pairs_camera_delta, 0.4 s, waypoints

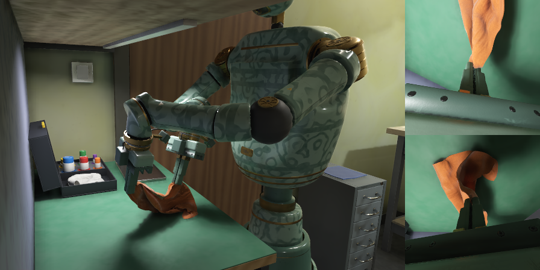R -73 131 911, -26 96 -7, 77 17 -61, 2. L -186 135 800, -23 90 36, 54 43 -73, 2. Base. Camera 404, 3 -98 -19

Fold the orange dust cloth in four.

R: position x=+12 y=-46 z=+24 rotation rx=+0.6 ry=-16.7 rz=-4.1 grip=-2 | L: position x=+48 y=-32 z=-12 rotation rx=+3.9 ry=-6.7 rz=-4.4 grip=-2 | base forward=+0 left=+0 turn_left=+0.0
